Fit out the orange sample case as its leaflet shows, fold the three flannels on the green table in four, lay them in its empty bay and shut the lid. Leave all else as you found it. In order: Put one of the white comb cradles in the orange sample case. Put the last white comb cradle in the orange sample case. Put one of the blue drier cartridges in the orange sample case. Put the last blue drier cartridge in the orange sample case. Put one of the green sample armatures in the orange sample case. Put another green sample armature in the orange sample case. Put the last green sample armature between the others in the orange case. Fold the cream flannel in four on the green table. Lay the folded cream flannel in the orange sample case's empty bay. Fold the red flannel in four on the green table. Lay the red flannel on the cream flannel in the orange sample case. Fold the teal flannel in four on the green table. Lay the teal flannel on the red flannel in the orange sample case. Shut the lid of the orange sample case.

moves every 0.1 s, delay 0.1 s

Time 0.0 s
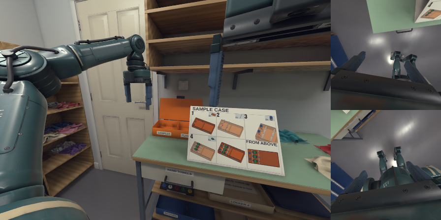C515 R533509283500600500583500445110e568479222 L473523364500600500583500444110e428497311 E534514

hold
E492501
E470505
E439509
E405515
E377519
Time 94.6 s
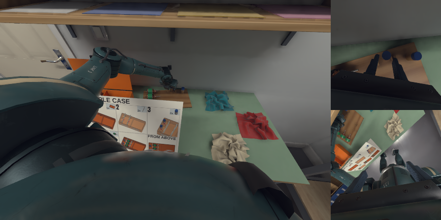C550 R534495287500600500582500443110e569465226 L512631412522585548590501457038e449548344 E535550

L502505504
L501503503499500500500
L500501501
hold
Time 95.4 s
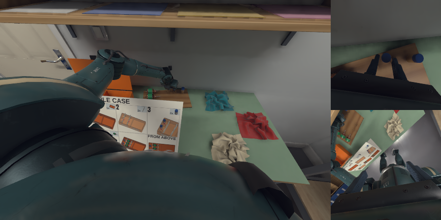C550 R534495287500600500582500443110e569465226 L513633413522585548590500457031e451550344 E535550

L500500500500500500493
hold
L500500500500500500493
hold
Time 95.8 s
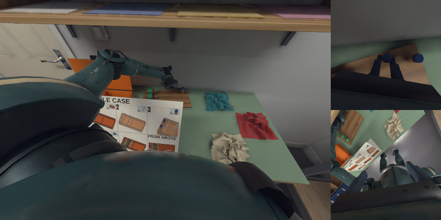C550 R534495287500600500582500443110e569465226 L513633413522585548590500457024e451550344 E535550

L500500500500500500493
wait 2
L500494500e498493500
L500488500e497490501
L500484501
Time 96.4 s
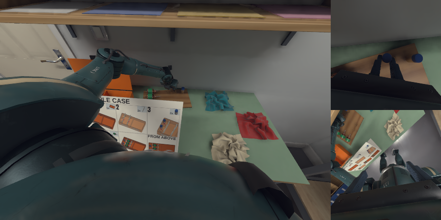C550 R534495287500600500582500443110e569465225 L513631413523585548590500457023e450548344 E535550

L499486500
L500490500
hold
hold
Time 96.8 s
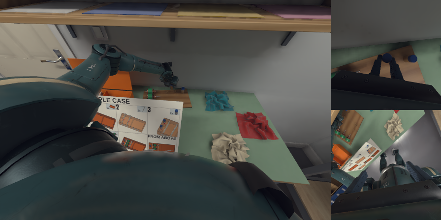C550 R534495287500600500582500443110e569465226 L513627413522585548590500457023e449546344 E535550

hold
L491496493501498500500
L481492485501496500500
L475489481501495499500
L475489481500495499500
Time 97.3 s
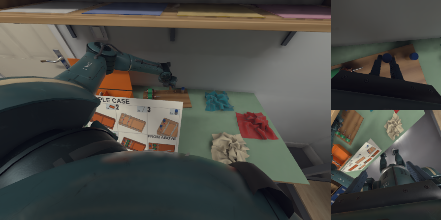C550 R534495287500600500582500443110e569465226 L508625409521585549592500460023e440543343 E535550

L476490482500495500500
L477490482500495500500e473491492
L476490481500495500500e475491492
L474491482500495500500
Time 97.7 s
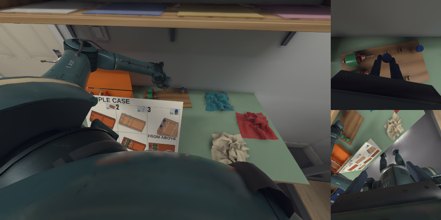C550 R534495287500600500582500443110e569465226 L498620401518584551594500467023e428539340 E535550

L469493486500494500500
L463495491500494500500
L459496493500493500500
L459497493500493500500
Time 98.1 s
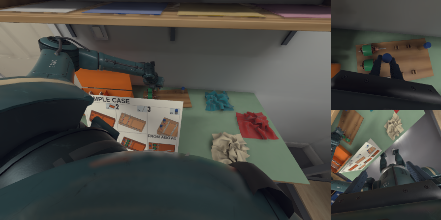C550 R534495287500600500583500443110e568465226 L484617395514584552597500475023e416538333 E535550

L459497493500493501500
L459497493500493501500
L459497493500494500500
L459497493500494500500
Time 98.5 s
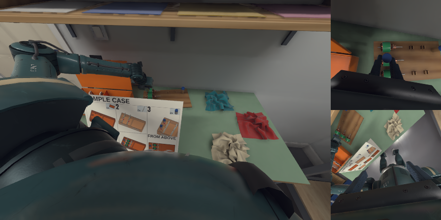C550 R534495287500600500582500443110e568465226 L467616392508584553599500485023e404539325 E535550

L459496493500493500500
L460497494500492500500
L459498495500489500500
L457500497500486500500
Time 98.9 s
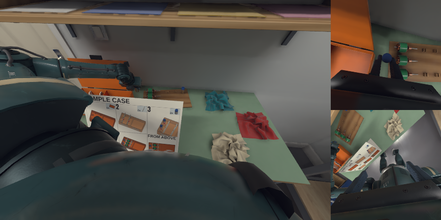C550 R534495287500600500582500443110e569465226 L453614390504584554600499493023e397539317 E535550

L456500498500484500500
L457500499500484500500
L457499498500484500500
L458500497500484500500
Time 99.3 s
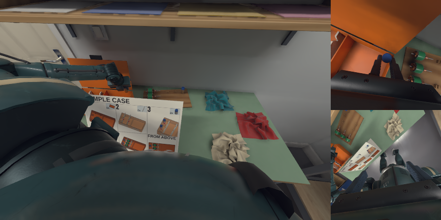C550 R534495287500600500582500443110e568465226 L435614389493584553599499515023e392539310 E535550

L458500497500484500500
L458500498500484500500
L457500498500484500500e495503488
L457500497500484501500e495503490
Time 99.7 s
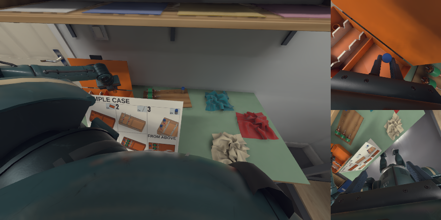C550 R534495287500600500582500443110e568465226 L415615388479585549592499540023e388539303 E535550

L458500497500484501500e496503491
L459500497500483500500
L463500499500483500500
L467502501500484500500
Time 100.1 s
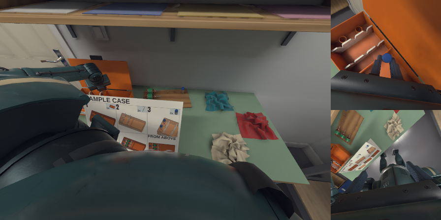C550 R534495287500600500582500443110e569465226 L400615387470585544582500558023e387541300 E535550

L470502503500484500500
L471503503500484499500
L471503502500484499500
L470503502500483499500
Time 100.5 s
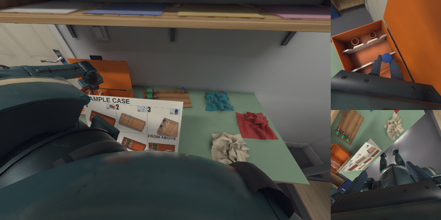C550 R534495287500600500582500443110e569465225 L387616388461585535566499575023e388540303 E535550

L471502502500483500500
L471503502500484500500
L471503502500484500500
L473503502500485500500
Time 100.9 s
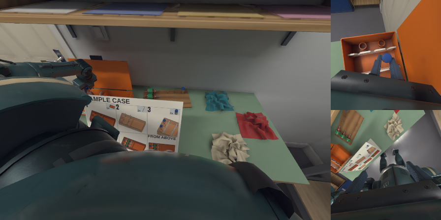C550 R534495287500600500582500443110e569465225 L374617389454586524546499589023e390540308 E535550

L478504503501489501500
L483506503501493502500
L486508503501495503500
L487509503501495503500
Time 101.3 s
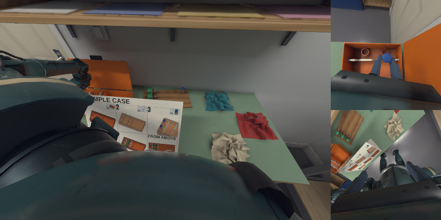C550 R534495287500600500582500443110e569465225 L364619390450585517530499595023e394540314 E535550

L487508503501495503500
L488507503501496503500
L492505502501497502500
hold
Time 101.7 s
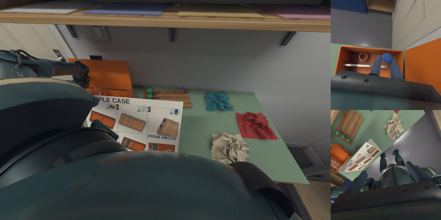C550 R534495287500600500582500443110e569465225 L359623391445582514523499597023e399541319 E535550

L500500500
hold
hold
L500503501500501502500
L499507501500501503500
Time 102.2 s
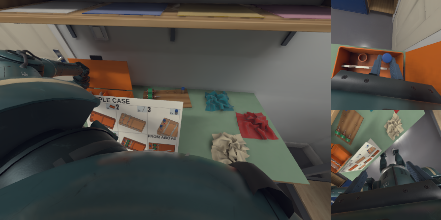C550 R534495287500600500582500443110e569465226 L358623392444582514522499598023e400541320 E535550

L499510501500501503500
L500510501500501503500
L500509501501501504500
L500508501501501504500
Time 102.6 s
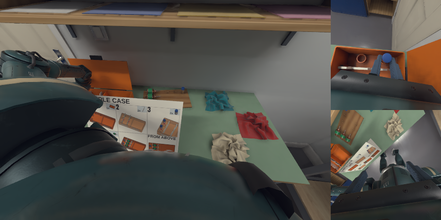C550 R534495287500600500582500443110e569465225 L358627392441580514523500597023e402542322 E535550

L500507500
L500505500
L500503500
L500503500
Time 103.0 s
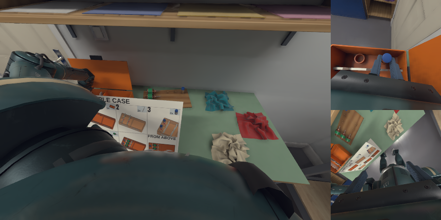C550 R534495287500600500583500443110e569465225 L358630392438577516524500597023e404544324 E535550

L500504500
L500504500
hold
hold
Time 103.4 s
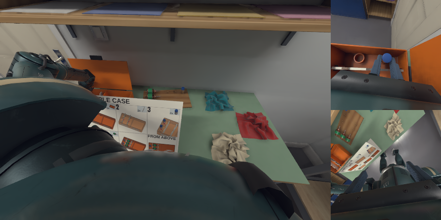C550 R534495287500600500582500443110e568465226 L357631392438577515524500597023e404544325 E535550

hold
L499499500
L498498500
hold
L498500500500500501500
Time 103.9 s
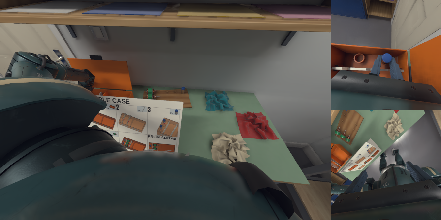C550 R534495287500600500582500443110e569465225 L357631392439577515524500597023e404544324 E535550

hold
L499502500
L499503500
L499504500
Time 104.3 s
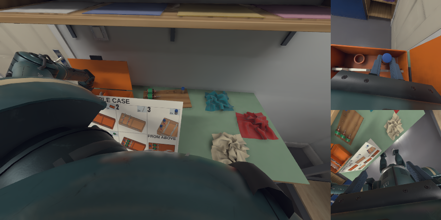C550 R534495287500600500582500443110e568465226 L357630392438577516524500597023e404544325 E535550

hold
hold
L501502500
L501500500
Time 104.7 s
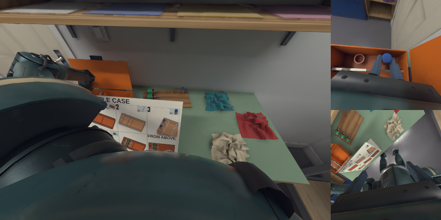C550 R534495287500600500583500443110e568465226 L357630392438577516524500597023e404544325 E535550

L502500500
hold
L502500500
hold
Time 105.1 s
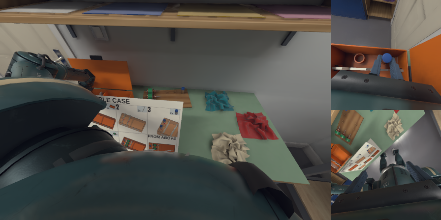C550 R534495287500600500582500443110e569465226 L358630392438577516524500597023e404544324 E535550

L501501500
L501501500
L501501500500500499500
L500501500499500498500
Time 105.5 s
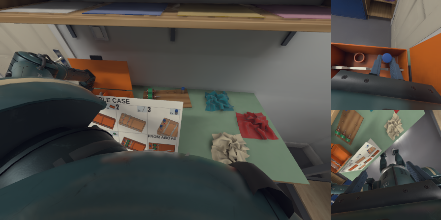C550 R534495287500600500582500443110e569465226 L358631392438577515524500597023e404544324 E535550

L500502500499500497500
L500502500
L500501500500500499500
hold
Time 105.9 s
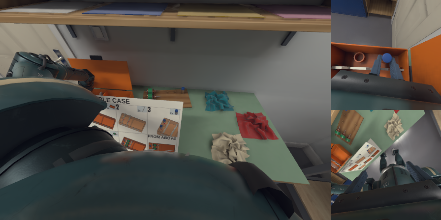C550 R534495287500600500582500443110e569465226 L358631392440579515524500597023e404544324 E535550

hold
L500501500500500498500
L500501500499500497500
L499502500499500496500
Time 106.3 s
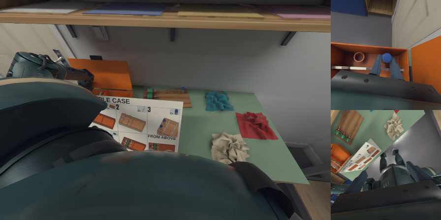C550 R534495287500600500582500443110e569465226 L358632392442580515524500597023e404544324 E535550

L499502500499500496500
L500501500499500497500
L500501500499500497500
L500502500499500497500
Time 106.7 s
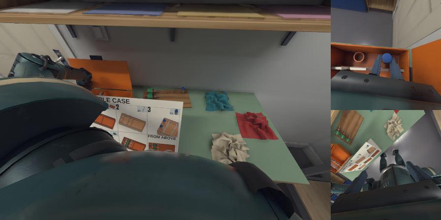C550 R534495287500600500582500443110e569465226 L357632392446583513524500597023e405545325 E535550

L500503500499500496500
L500503500499500497500
L499503500499500497500
L500503500
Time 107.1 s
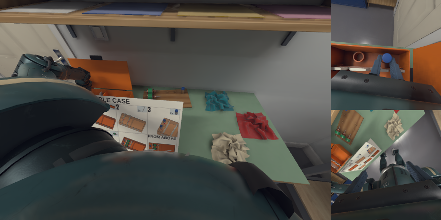C550 R534495287500600500582500443110e569465226 L357633392449585513524500597023e406546325 E535550

L500503500
L500503500
L500503499
L500504499
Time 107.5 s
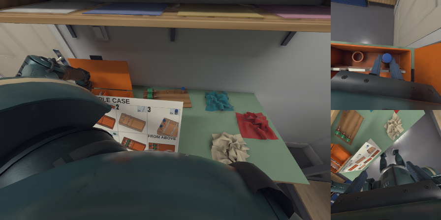C550 R534495287500600500582500443110e569465226 L357634392450586512524500597023e407547326 E535550

L500505499
hold
L500505500499500499500
hold
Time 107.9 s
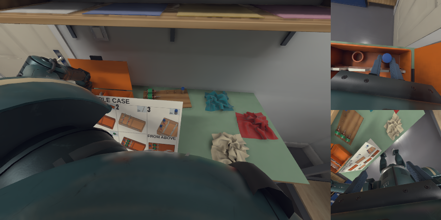C550 R534495287500600500582500443110e568465226 L357634393450586513524500597023e407548326 E535550

hold
L500503499
L500501499500500499510
hold
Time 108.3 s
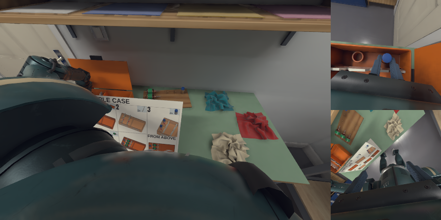C550 R534495287500600500582500443110e569465226 L357634392450586512524500597028e406547326 E535550

hold
hold
hold
hold
L501494500
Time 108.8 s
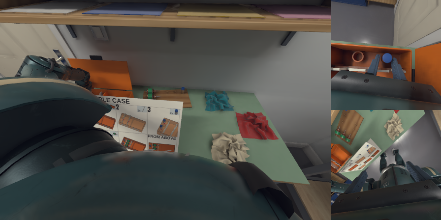C550 R534495287500600500582500443110e569465226 L357634392451586512524500597033e406547326 E535550

L502488500
L502485500
L502485499
L502486499
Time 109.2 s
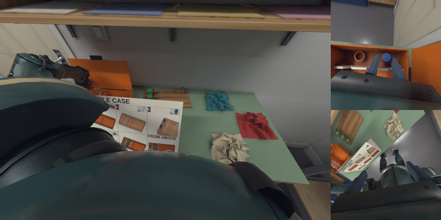C550 R534495287500600500582500443110e569465226 L358630392451586512524500597033e403544323 E535550

L503485499500500500503
L508483497499504499500
L513481494499507498500
L516480493499509497500
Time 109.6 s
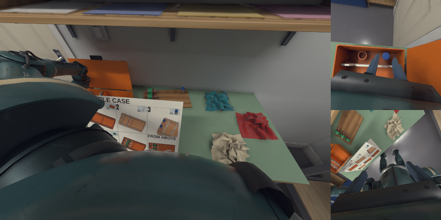C550 R534495287500600500582500443110e569465225 L361623391452587514528500596036e397540317 E535550

L516481493499509497500
L510488496
hold
L500500500
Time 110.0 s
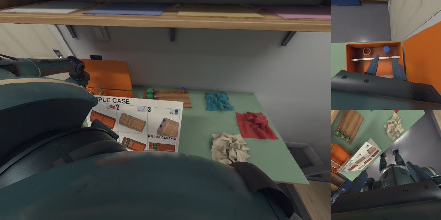C550 R534495287500600500582500443110e569465226 L366617389456588517537500593036e392539311 E535550

hold
L502500500500501500500
L511500499500507500500
L522499499500512501503
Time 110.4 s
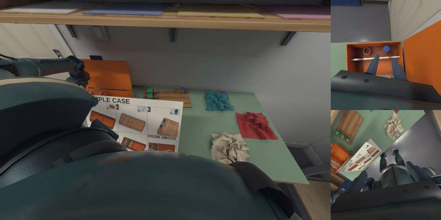C550 R534495287500600500583500443110e569465226 L367617389457588518538500593036e391539309 E535550

L528499499501515501500
L530499499501516501500
L530500499500516501500
L529500499500515501500
